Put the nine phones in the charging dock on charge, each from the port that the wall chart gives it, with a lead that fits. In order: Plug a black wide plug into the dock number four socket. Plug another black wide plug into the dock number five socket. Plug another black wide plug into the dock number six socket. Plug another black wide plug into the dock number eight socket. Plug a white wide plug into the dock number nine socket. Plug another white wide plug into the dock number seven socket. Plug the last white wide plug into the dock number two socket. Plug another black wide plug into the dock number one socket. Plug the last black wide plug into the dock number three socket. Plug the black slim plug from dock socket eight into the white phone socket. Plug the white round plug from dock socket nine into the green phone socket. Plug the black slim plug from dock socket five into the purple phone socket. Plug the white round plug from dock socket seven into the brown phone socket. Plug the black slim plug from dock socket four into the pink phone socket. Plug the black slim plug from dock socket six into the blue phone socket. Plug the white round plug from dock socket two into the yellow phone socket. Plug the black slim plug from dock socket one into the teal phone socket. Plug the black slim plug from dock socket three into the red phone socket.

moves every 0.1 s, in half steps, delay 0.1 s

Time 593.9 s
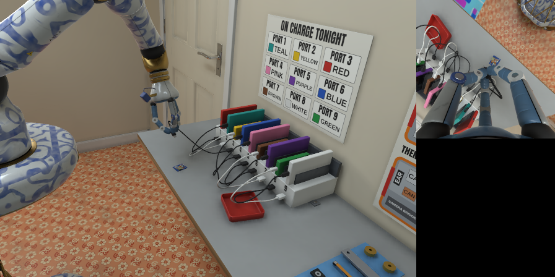C528 R477608467525592471446538575004t500495645i510505646m487506646e446503420

R512492526489464495500
R512492524489464495500
R512494526487464493500t500503498
R512496524486466490500
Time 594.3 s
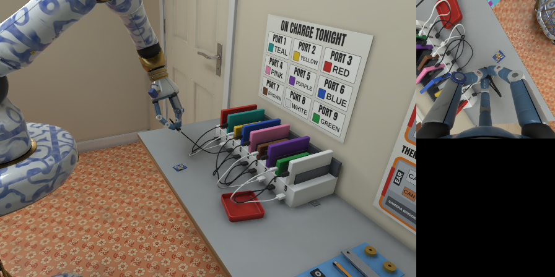C528 R480607473537589472430546555004t500496645i510505646m487506646e445504425

R512496524484466490500m513496493e500508523
R510498523484466490500
R508500519486474492500
R504500509
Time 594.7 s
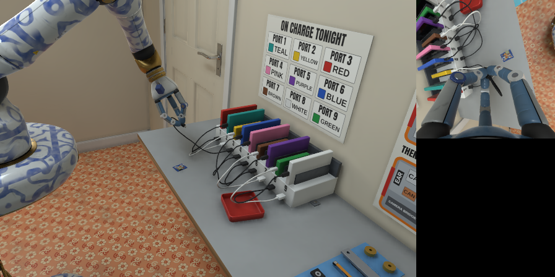C528 R482606478549583473423556531004t500495645i511505646m487506645e445505430

R501500502499496498500
hold
R500498500
hold
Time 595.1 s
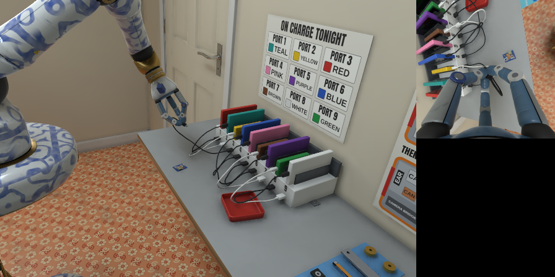C528 R483606478552581473423558527004t500495645i511505646m487506645e444505432

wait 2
R501498498
Ri487496493
Rt500503499
hold
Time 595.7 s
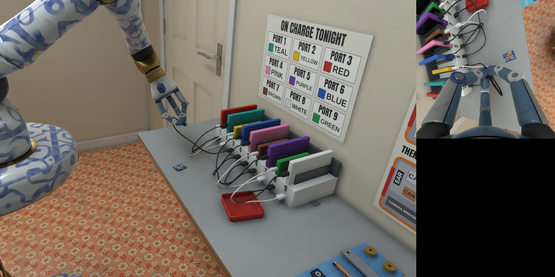C528 R483606478552581473423558527004t500495645i511505646m487506645e444505432

R499500502
R504500509493488496500
R508500517486476492500
R511502521482470489500
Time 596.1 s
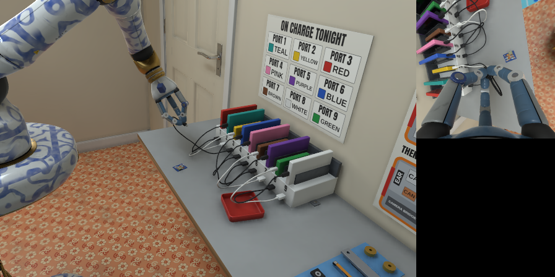C528 R483606479553580473423559523004t500495645i511505646m487506645e444505433

R511502521482468489500
R511500521480468489500
R511500521480468489500e499510518
R511502521482468489500
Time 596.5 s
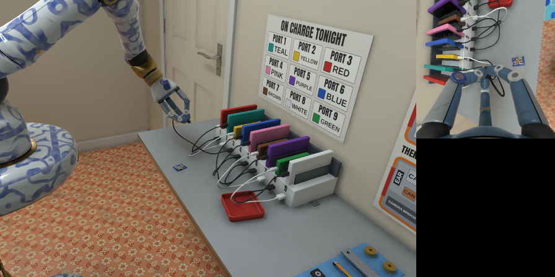C528 R486606484565572477425566497004t500495645i511505646m487506645e443507438

R511502520482470489500
R511502521478470488500
R511504521474472487500
R511508521473476487500
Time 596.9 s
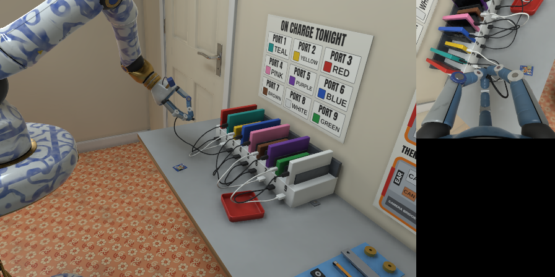C528 R489607488575564483434570471004t500495645i511505646m487506645e442509442

R511510520472480488500
R511512520470484488500
R509514519466486487500
R508516519466488487500e497544543
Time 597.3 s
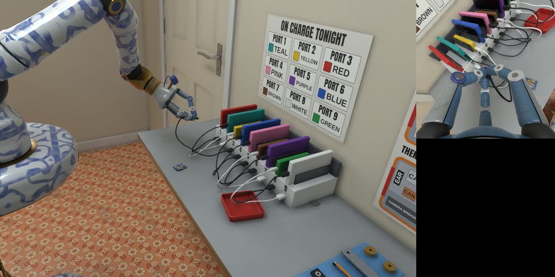C528 R492608493583553482446566448004t500495645i511504646m487506645e441514450

R508516517466488487500
R510516517466488487500
R508516519466490487500
R508516517466490487500
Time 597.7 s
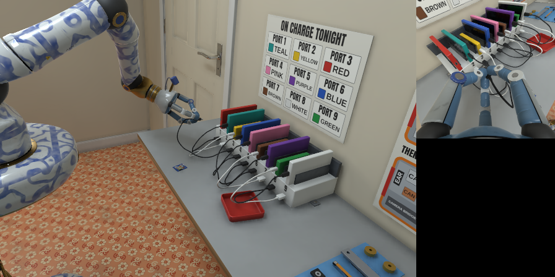C528 R494612496589540478458555428004t500495645i511504646m487506645e440523459

R508516517466488487500
R508516517464488486500
R508516517464490486500e488546530
R508516517466490487500e489546526
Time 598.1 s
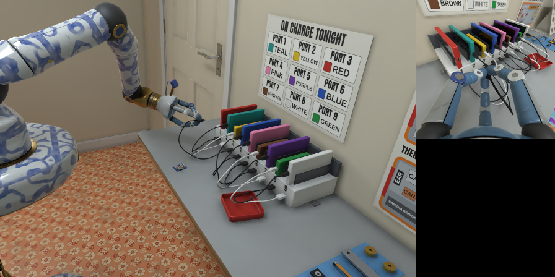C528 R496615500594525477469538413004t500495645i511504646m487506645e436532468

R510518515466488489500e485544527
R508516517466488489500e486542523
R508514517468490487500
R510514515472490488500m514496493
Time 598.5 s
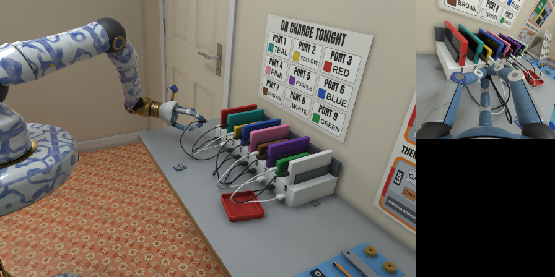C528 R498618503597511480478517404004t500495645i511504646m487506645e433542473

R513512514475492491500
R523510516485494494500
R533508517492496498500
R539506518496498499500
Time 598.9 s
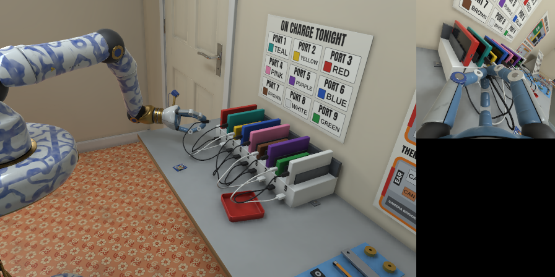C528 R502620507599502484484501401004t500495645i511504646m487506645e431550476

R537506518
R524504512
hold
hold
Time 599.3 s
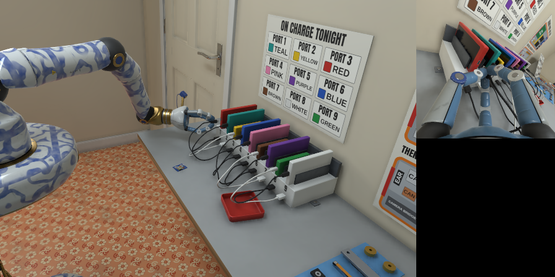C528 R509622510599501484484499401004t500495645i511504646m487506645e431555476

R500498500
hold
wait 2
R501500502500498500500t500503498i485496492m515495492
Rt500504497i484495491m516495491
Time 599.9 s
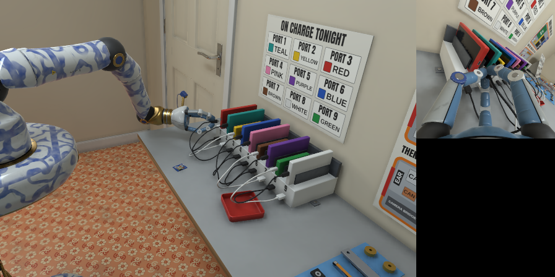C528 R509622511599501485485499401004t500495645i511504646m487506645e431554476

R503498503500496500500
Rt500504498
R504498501500496500500
R503498503500496500500
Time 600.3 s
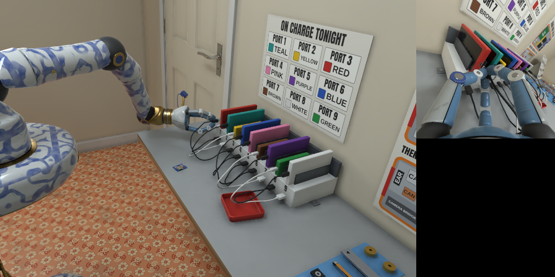C528 R509622511599501487487499401004t500495644i511504645m488506645e432554476

R503498503500496500500
R503498503
R504498501500496500500e507500496
R504498501
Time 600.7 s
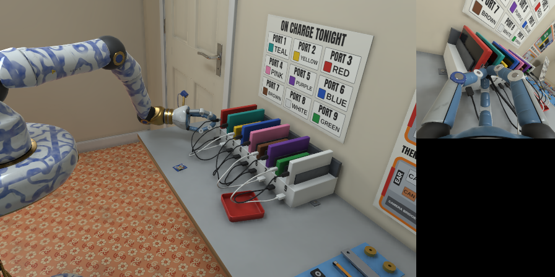C528 R510621512599501490490500401004t500495645i511504645m488506645e432553476

hold
R503498503
R504500501
R504502499
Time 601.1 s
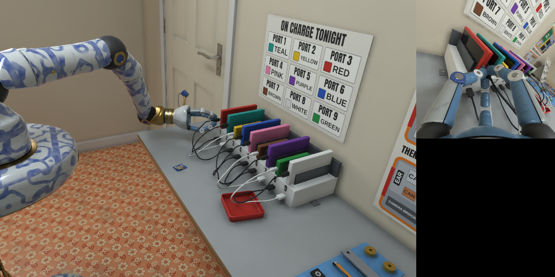C528 R511621512600501491491500400004t500496645i511504645m488506645e433553475

hold
R502502499i483496491
R504502501
Rm516494491
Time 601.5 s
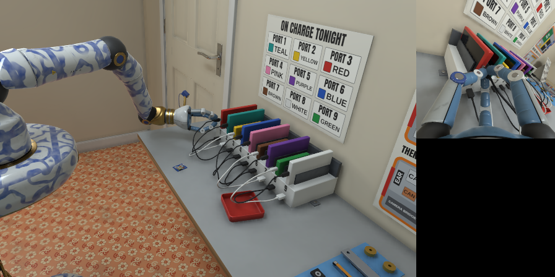C528 R511621512600501491491500400004t500496645i511504645m488506645e433554475

R504500501
hold
R504498501
hold
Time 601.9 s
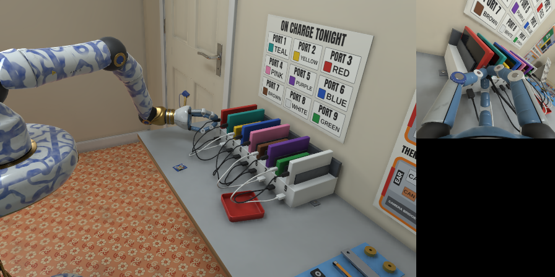C528 R511621513600501491491500400004t500496645i510505645m488506645e433554475

hold
R504500501
hold
hold
